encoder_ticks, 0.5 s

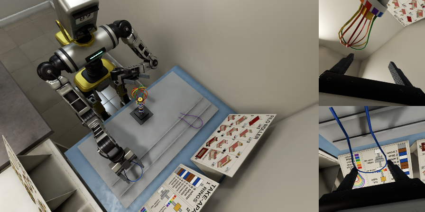R joints 43 -1 6 86 1 -82 -6, 654 -242 153, 73 2 -68, -2 100 1, 82. L joints 30 24 -84 134 -89 -97 89, 347 89 276, 85 20 48, 1 92 -39, 97. Torso joints 462. Base. Camera 734 -232 984, -26 35 -90, 72 69 6
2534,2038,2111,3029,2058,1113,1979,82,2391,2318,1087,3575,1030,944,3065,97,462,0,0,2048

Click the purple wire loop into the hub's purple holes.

2433,1974,2062,3321,2074,1230,1979,72,2316,2342,1437,3606,1210,937,2966,97,462,0,0,2048
